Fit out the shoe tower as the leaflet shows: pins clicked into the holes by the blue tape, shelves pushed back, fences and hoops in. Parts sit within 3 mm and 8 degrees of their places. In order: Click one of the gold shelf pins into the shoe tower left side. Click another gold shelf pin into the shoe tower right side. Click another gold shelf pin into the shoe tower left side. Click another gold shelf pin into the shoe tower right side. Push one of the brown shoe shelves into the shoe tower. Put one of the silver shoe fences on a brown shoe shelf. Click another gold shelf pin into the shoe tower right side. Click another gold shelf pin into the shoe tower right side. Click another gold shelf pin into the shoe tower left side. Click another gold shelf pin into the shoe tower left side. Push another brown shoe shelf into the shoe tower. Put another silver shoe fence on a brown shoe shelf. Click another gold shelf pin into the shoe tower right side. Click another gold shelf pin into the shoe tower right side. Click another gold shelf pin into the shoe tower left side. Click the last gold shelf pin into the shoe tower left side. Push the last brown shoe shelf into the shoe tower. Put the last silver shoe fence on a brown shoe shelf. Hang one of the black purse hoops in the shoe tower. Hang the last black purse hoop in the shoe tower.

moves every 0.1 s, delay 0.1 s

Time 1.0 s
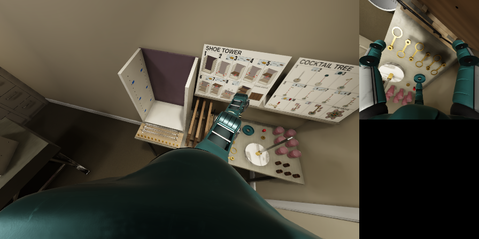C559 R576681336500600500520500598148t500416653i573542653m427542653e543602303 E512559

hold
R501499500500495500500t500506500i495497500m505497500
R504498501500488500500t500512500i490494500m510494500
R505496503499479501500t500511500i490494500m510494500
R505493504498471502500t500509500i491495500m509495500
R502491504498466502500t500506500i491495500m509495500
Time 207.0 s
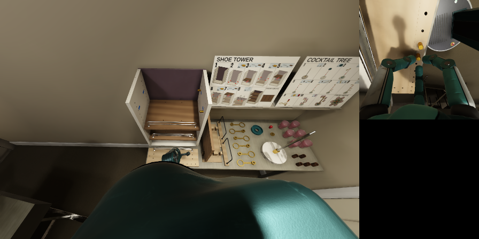C556 R488720304497600491464491407017t500482652i515508652m485508652e495645229 E477556

R500509500
hold
R500500500
hold
Rt500502500i498499500m501499500
Rt500505500i497498500m503498500
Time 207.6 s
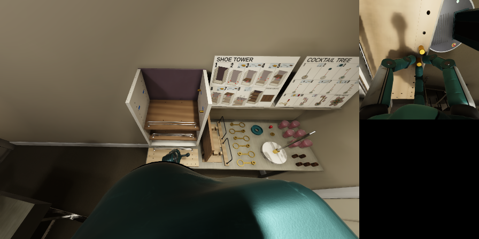C556 R488724304497600492464491407017t500482652i515508652m485508652e494645230 E477556

Ri496498500
Rt500505500i496498500m504498500
Rt500505500i496498500m504498500
Rt500499500i501500500m504498500
Rt500504498i495497497m504497498
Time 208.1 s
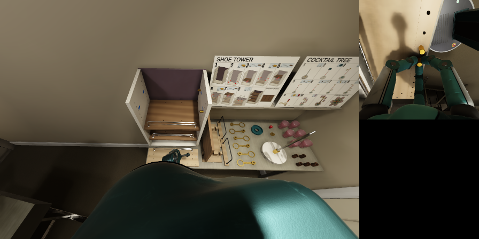C556 R488724304497600492464491407009t500488653i512507653m489506653e494645230 E477556

Rt500511494i486492492m512493492
R500499500t500513493i484491490m514492490
R500493500
R500486500m513493492
R500481500500500501500
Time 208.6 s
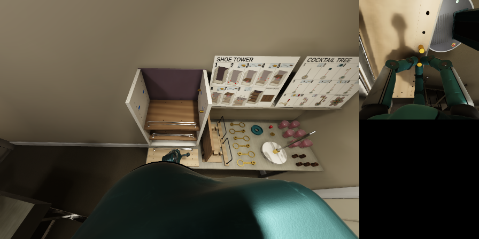C556 R488722304497600492464491407006t500488652i510506652m490505651e494645230 E477556

R500478500t500512494i485491491
R499470502501500502500
R497461506503499504500t500513493i484490490m514492491
R493452511505498508500i484490490
R490447516507498512500t500515492i482489488m516491489
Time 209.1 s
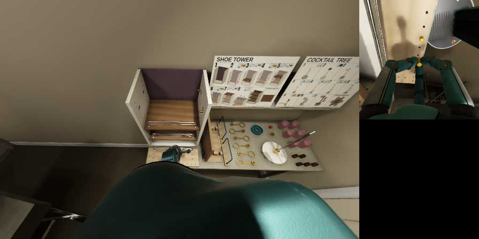C556 R487706306492600495465493406006t500488652i510506652m491505651e495645227 E477556

R488445521508497515500t500516491i480488487m518489488
R487446524509496517500i480488486
R486447525509495519500
R486447526509495520500
R486448528508495521500
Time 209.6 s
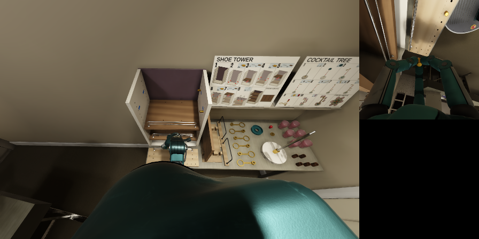C556 R479676318462592509473499404006t500489652i510506652m491505651e492646233 E477556

R485449529508494522500
R485451530507494523500
R484452532506495525500
R483455534503496528500
R483458535500497531500
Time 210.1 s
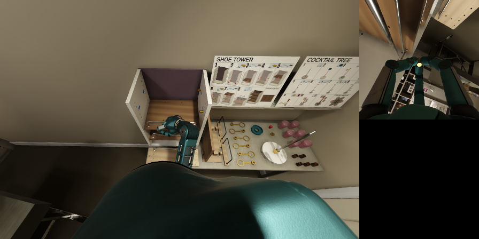C556 R470648335426566515483502402006t500489652i510506652m491505651e495645252 E477556

R483464533496498534500i481487487
R483471528492499535500i481487487
R482481521487497532500i481487487
R480488514484494528500i481487487
R477493508485494520500i481487487
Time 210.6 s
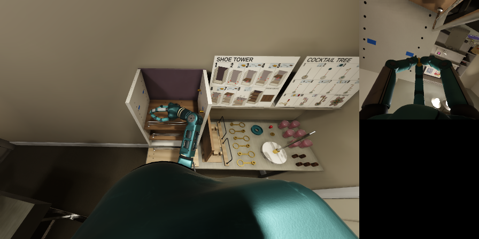C556 R459631349401513504493479402006t500489652i510506652m491505651e499641268 E477556

R477497503489495511500i481487487
R479499500495496504500i481487487
R483500500t500517491i481487487
R490500500i481487487
R497500499500501500500i481487487
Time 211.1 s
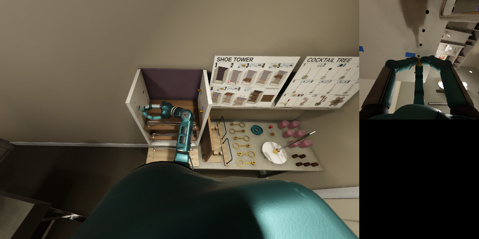C556 R449629351400498496504466406006t500489652i510506652m491505651e498640273 E477556

Ri481487487
Ri481487487
Ri481487487
R500501501500498500500i481487486
R499500502500497501500i481486486
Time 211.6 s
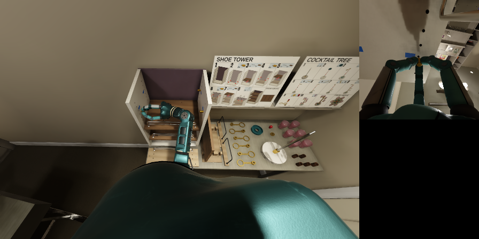C556 R448629351400498497504466406006t500489652i510506652m491505651e497640273 E477556

R498500501i481486486
R497500500500499500500i481486486
R496500500i481486486
R495500500i481486486
R494500500i481486486
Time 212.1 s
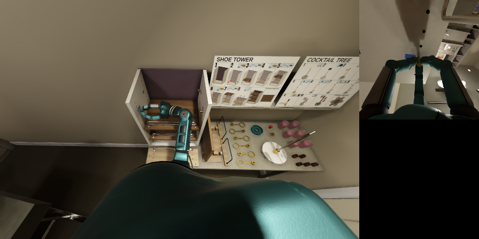C556 R447629351400497494507466406006t500489652i510506652m491505651e497639274 E477556

R494500499i481486486
Ri481486486
Ri481486486
Ri481486486
Ri481486486
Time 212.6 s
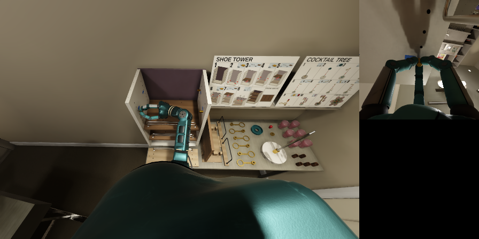C556 R445629351400497494507466406006t500489652i510506652m491505651e496639274 E477556

R496500499t501520487i477484482m522487484
R491500498t501529479i467478469m532481471
R486500497t501531477i465477466m534480468
R483500497t501530478i465477466
R480500496t501530478i465477466
R482501496t501530478i465477466
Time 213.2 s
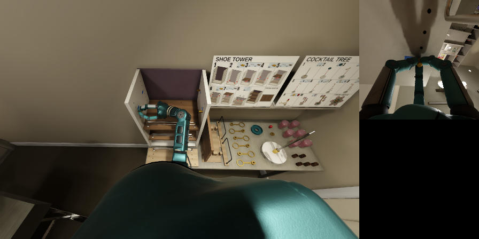C556 R442629351400497494506466406004t500490651i510506651m491505650e494640273 E477556

R484501496m534480468
R492501497
R500500499
R501500499
R501500499
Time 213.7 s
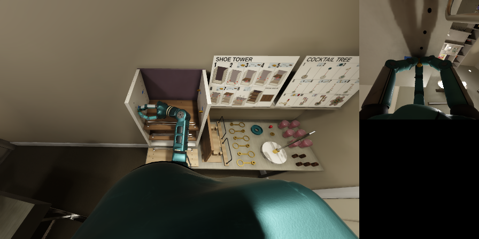C556 R444629351400497494506466406004t500490651i510506651m491505650e495639273 E477556

hold
hold
R501501499500500500500t500516491i479488486m520489486
R504501500t500499500i499500500m501500500
R510501500i501500500m499500500
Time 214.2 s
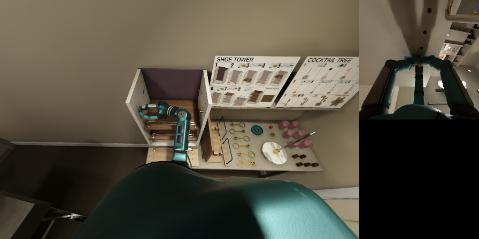C556 R444629351400497494507466406005t500489651i510506651m491505651e496639274 E477556

R517500500t500499499i501501499m499500499
R524500500501501499500t500499499i501501499m500500499
R525500499503502497500m499501499
R522503494509504489500t500497501i503502501m497502501
R520507489514507480500t500497501m496502501
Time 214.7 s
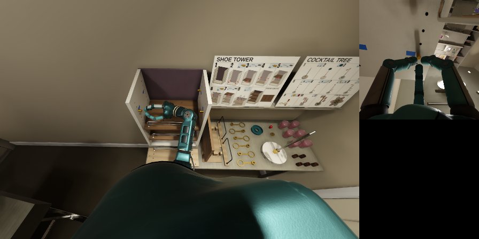C556 R454630350400502496503469405010t500486651i512507651m489506651e499640272 E477556

R520513482516506473500t500497501i503502501
R522519474516504468500m498501501
R525528469512503466500
R526536466507503467500m499501501
R526543466501505471500
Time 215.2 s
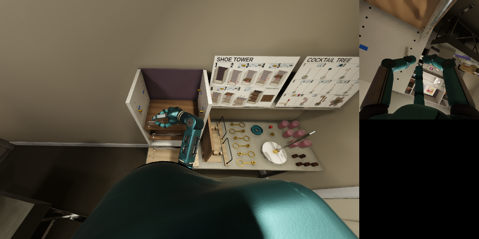C556 R466640340413548511486497401017t500483652i515509652m485508652e498643261 E477556

R524548467498506475500
R522550470495507479500
R522552473493507481500
R523554475492508483500
R522555476492508484500
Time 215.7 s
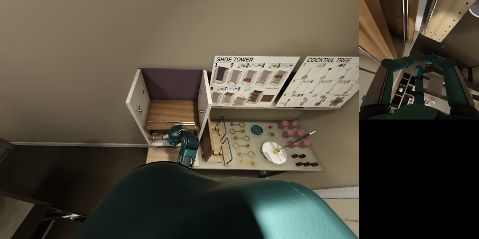C556 R481666324445582516475501403018t500483652i515509652m485509652e492646239 E477556

R521555477491507485500
R520556477490507486500
R518556478491507487500
R515556478493506488500
R511552481497504490500
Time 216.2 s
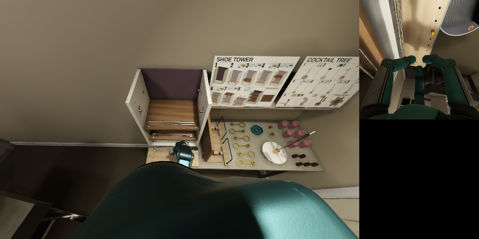C556 R493697310471595506461494408018t500483652i515509652m485509652e489645226 E477556

R506545486501503493500
R503535491502502496500
R501526496502501498500
R500520500501500499500
R500516501
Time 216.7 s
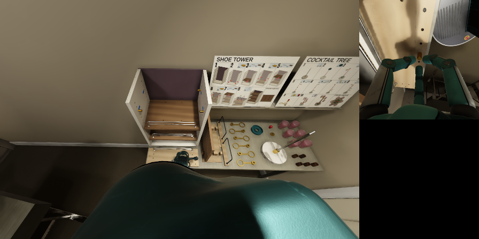C556 R496720304482598506456498410018t500483652i515509652m485509652e489644222 E477556

R500509501
R500503500
hold
hold
R500499499t500504500i496498500m504498500
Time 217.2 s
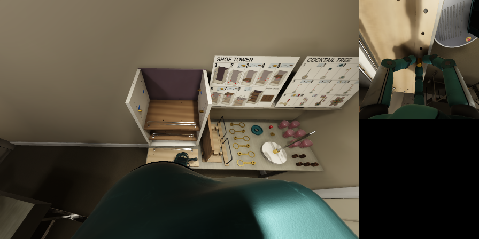C556 R496724304482598506456498410018t500483652i515509652m485509652e490644223 E477556

R500499499
R499500499t500504500i496498500m505497500
Rt500504500i496498500m505497500
Rt500499500i496498500m505497500
Rt500501500i499499500m502499499
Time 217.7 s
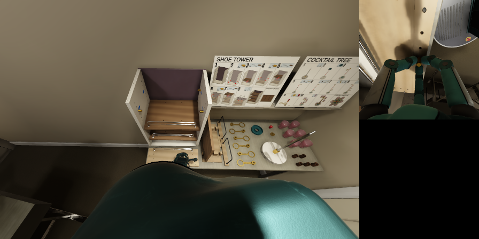C556 R496724303482598507456498410010t500487653i512507652m489507653e490644223 E477556

Rt500507496i492495495m510494494
R500499500t500515493i484491489m517490488
R500493500t500518490i480488485m521487484
R500485500m521488485
R500481500t500516491i481489487
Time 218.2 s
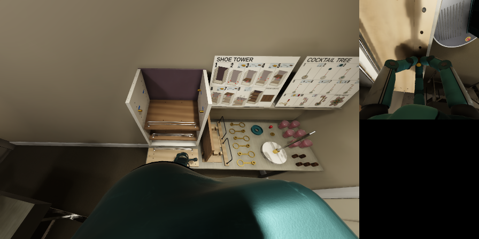C556 R496723303482598506456498410006t500488652i510506652m491505652e490644222 E477556

R500477501499500501500m520488486
R499469504497501503500
R497460509495501505500
R494451513495502508500
R491445517496504511500
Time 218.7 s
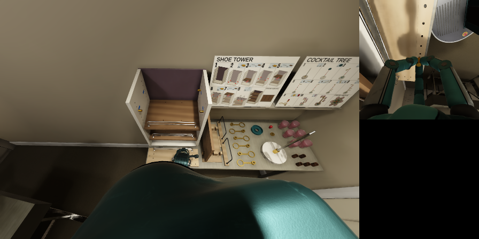C556 R495708305478598503455493411006t500488652i509505651m491505652e489644223 E477556

R488443519498505513500
R486443520499505514500
R484444521500506514500
R483446524501506515500
R482448526501506516500
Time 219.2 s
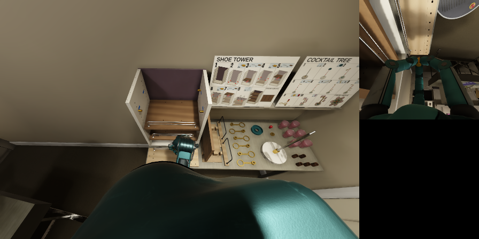C556 R488677315457590504450480416006t500488652i509505651m491505652e492646238 E477556

R482449529500507517500
R481452533500507518500
R481456536500507518500
R481462542499507519500
R480468548498506520500
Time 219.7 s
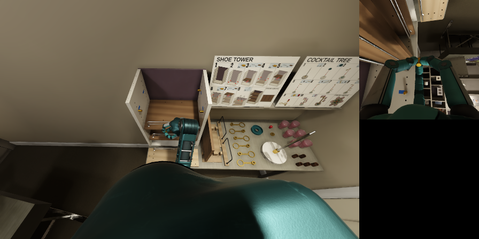C556 R477650332432572512449465422006t500488652i509505651m491505652e497643261 E477556

R481475552497506520500i482488487m519487486
R481481555496506521500i482488487m519487486
R482486557495506522500i482488487m519487486
R483490558494506523500i482488487m519487486
R485493557493506523500i482488487m519487486
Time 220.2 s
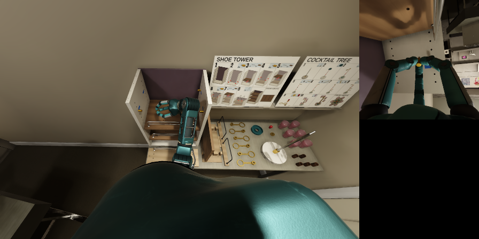C556 R466636360411542516459441430006t500488652i509505651m491505652e500635283 E477556

R487495553492505522500i482488487m519487486
R489496545492503521500i482488487m519487486
R491497537492501519500i482488487m519487486
R493498527492499516500i482488487m519487486
R493497519493498514500i482488487m519487486
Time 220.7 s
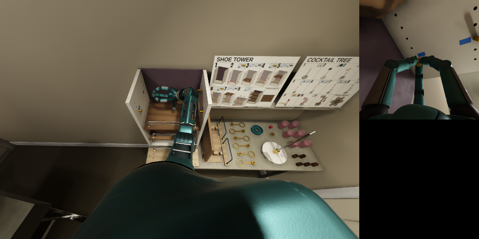C556 R459631387402506518485419443006t500488652i509505651m491505652e502620302 E477556

R488498511495498510500i482488487m519487486
R483499506497498505500i482488487m519487486
R481500502i482488487m519487486
R483500501500500500500i483487487m519487486
R490500500i483487487m519487486
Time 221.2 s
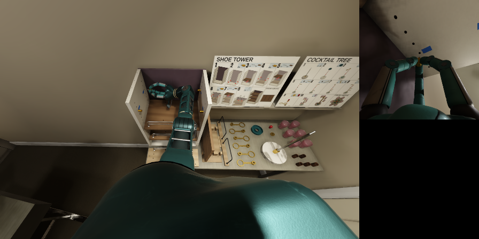C556 R451629393401491514501413450006t500488652i509505651m491505652e501609311 E477556

Ri483487487m519487486
Ri483487487m519487486
R501501500i483487487m519486486
Rt500517490i483487487m518486486
Ri483487487m518486486
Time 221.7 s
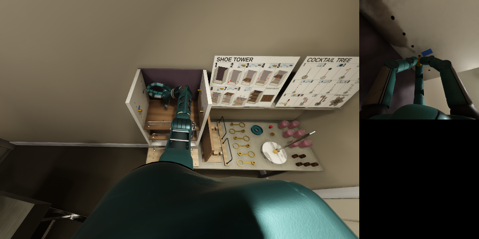C556 R449629393401491514501414450006t500488652i509505651m491505652e499610311 E477556

R498500500500499501500i483487487m518486486
R497499500500498501500t500516491i483487487m518486486
R495499501i483487487m518486486
R494500501i483487487m518486486
R494501500i483487487m518486486
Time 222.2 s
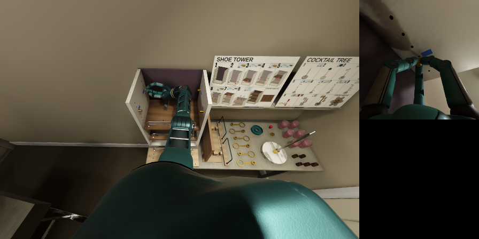C556 R448629393401490512502414450006t500488652i510506651m491505652e499607312 E477556

R494500499i483487488m518486487
Ri483487488m518486487
Ri483487488m518486487
Ri483487488m518486487
Ri483487488m518486487
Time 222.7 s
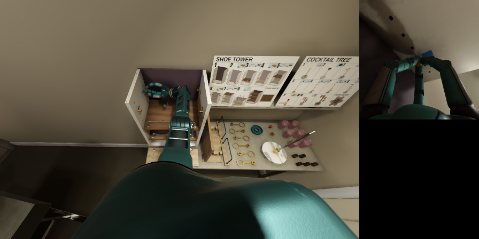C556 R446629393401490512502414450006t500488652i509505651m491505652e498608312 E477556

R494500499t500520488i479484484m522484483
R490500499t500529480i468479471m533478469
R485501498t500531478i467478468m535477466
R481501497i466478467m535477465
R478500497i467478468m535477466
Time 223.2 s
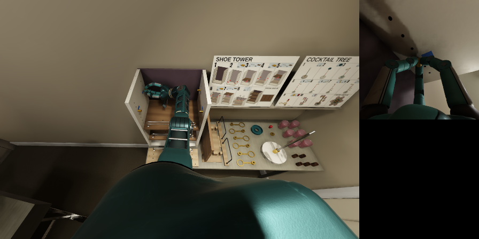C556 R445629393401490513502414450005t500489651i509505651m491505651e497609312 E477556

R477500497500498500500t500530479i465480467m536479465
R480501497
R491500498
R499500499
R500500499
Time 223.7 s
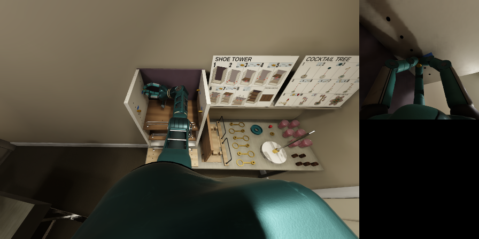C556 R443629393401490513502414450004t500489651i509505650m491505651e495609311 E477556

R499500499
R499500499
R499500499500500500500
R500500499t500528481i467481470m534480468
Rt500523486i473484478m529483477
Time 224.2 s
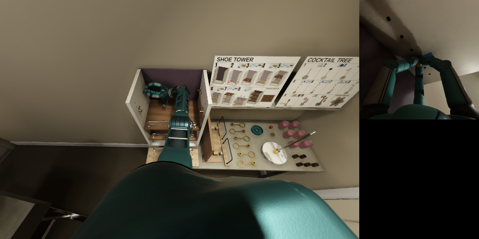C556 R445629393401490512502414450004t500489651i509505651m491505651e497608312 E477556

Rt500517491i480488486m522487485
Rt500506497i492496496m508495496
R502500500t500500499i500500499m500500499
R508500500t500499499i501500499m499500499
R515500500t500499499i501500499m499500499
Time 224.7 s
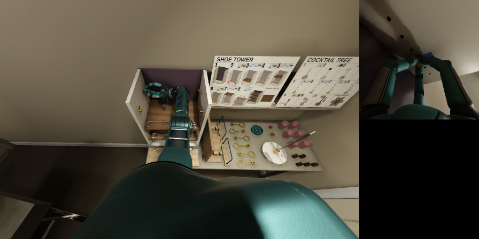C556 R446629393401490512503414450009t500486652i511506652m489506652e498607313 E477556

R521500500t500499499i501501499m499500499
R523500499500501498500t500498500i501501500
R523504498501502490500t500498501i503502501m497502500
R522510497502504481500t500498502i503502502m497502501
R518513497503506473500t500498501m497502501
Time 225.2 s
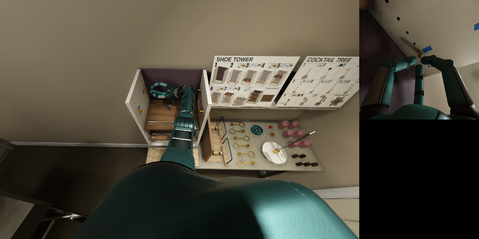C556 R456630393401497513496414449012t500485651i512507651m488507651e502609311 E477556

R515514498503506467500i502501501
R513513499503506466500
R511512500503505468500
R508509501502504475500
R505505501501503483500
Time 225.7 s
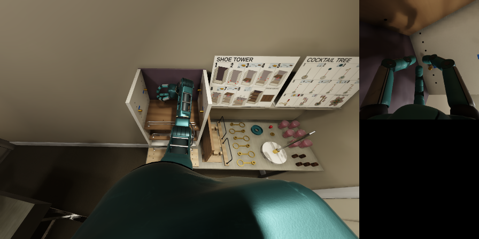C556 R465639392417549525446434448018t500483652i515509652m485509652e498617305 E477556

R502502500501501491500
R501501500500500497500
hold
R500500500
B499500500
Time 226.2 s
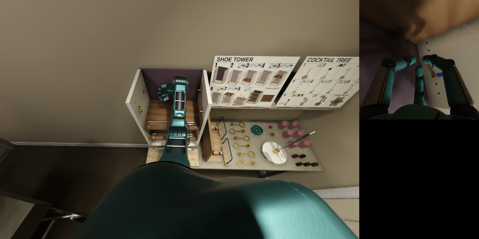C556 R467641392426562528434444449018t500483652i515509652m485509652e495617305 E477556

B492500500
B479500500
B464500500
B452500500
B445500500
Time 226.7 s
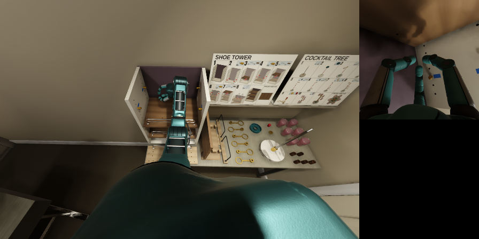C556 R467642391426562527434444450018t500483652i515509652m485509652e496617303 E477556

B442500500
B444500500
B450500500
B460500500
B473500500
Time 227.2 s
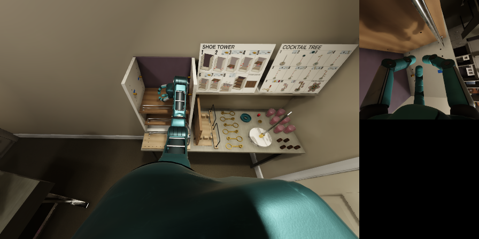C556 R467640393426561528435444449018t500483652i515509652m485509652e495617306 E477556

B489500500
hold
hold
hold
hold
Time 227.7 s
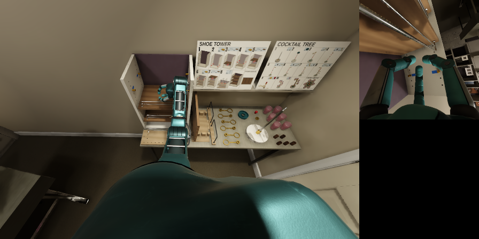C556 R467641392426562528434444449018t500483652i515509652m485509652e495617305 E477556

hold
hold
hold
hold
R507499496499503498500t500497500i502501500m498501500
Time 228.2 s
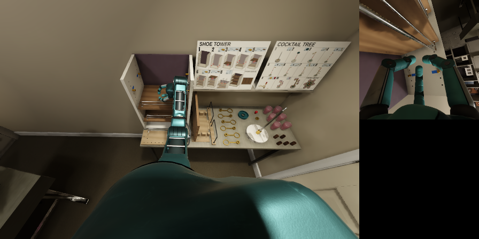C556 R467640393426561528435444449018t500483652i515509652m485509652e495617306 E477556

R516495487499506497500t500492500i507504500m493504500
R527490477499509495500t500489500i510506500m490506500
R537487470498512493500
R545485467498514492500
R549485467498515490500
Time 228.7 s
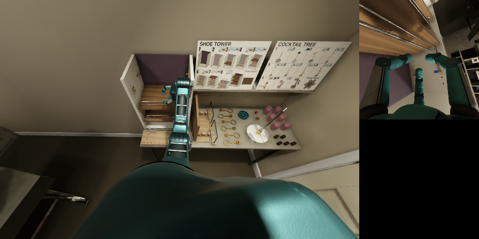C556 R478637384435567536424449460037t500473652i523513652m477513652e497623300 E477556

R552485471499515489500
R554484476500514488500
R556485481500513488500
R556485487500512488500
R548488496499511489500
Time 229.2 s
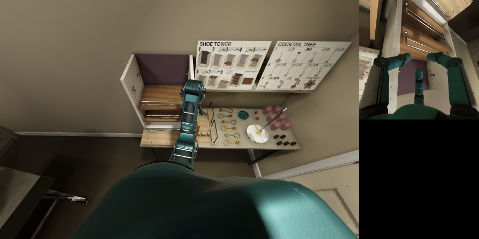C556 R507629370462578550408466483041t500471652i525515653m475515652e504627294 E477556

R538492506498509490500
R528498517498506491500
R519504525498504492500
R512512531498503493500
R508522534497501493500
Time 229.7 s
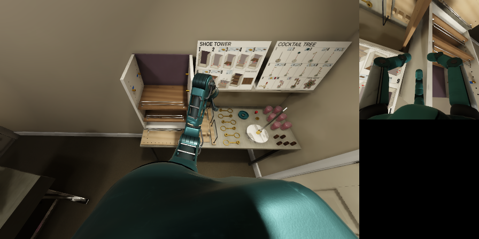C556 R527626375483584552402482498041t500471652i525515653m475515652e508621299 E477556

R503535532497500494500
R499544528498500495500
R498546520499500496500
R497541512500500497500
R497534506500500498500
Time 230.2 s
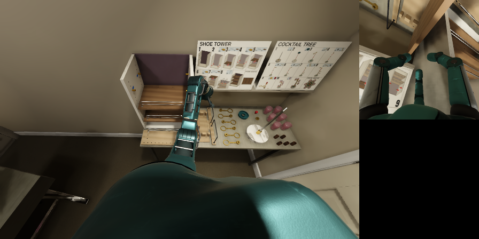C556 R530645390492588547400492499041t500471652i525515652m475515652e505619303 E477556

R497529504
R499525502
R500524501
R500524500
R500524500
